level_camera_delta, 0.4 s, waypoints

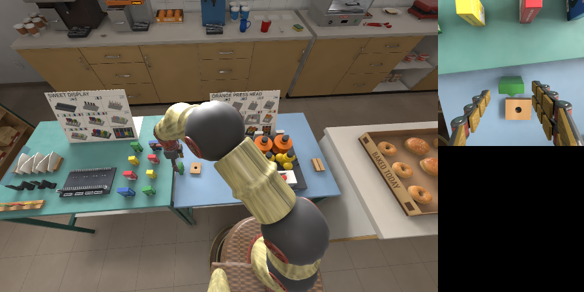R -216 809 407, -1 100 1, 0 -1 100, 72. Base. Camera 925, 0 84 54, 100 0 0

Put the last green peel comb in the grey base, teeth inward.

R501542501499502500500 B500500500
